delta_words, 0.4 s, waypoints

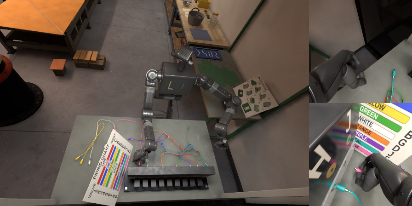R 62 1163 234, 22 92 -34, -97 24 3, 2, tips 20 34 106, 18 56 108, 7 45 62, -10 43 56, -22 42 51. L 706 1093 353, -18 94 -30, -97 -12 21, 14, tips 17 -27 106, 17 -68 108, 6 -43 74, -10 -40 66, -22 -39 60. Base. Camera 2057, 12 81 57, 99 -15 0

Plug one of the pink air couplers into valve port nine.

R right 1 near 9 ccw 2 close 2t500506498i501493496m500500500r500499500l501500500 L right 0t500500500i500500500m500500500r500500500l500500500 B500500500
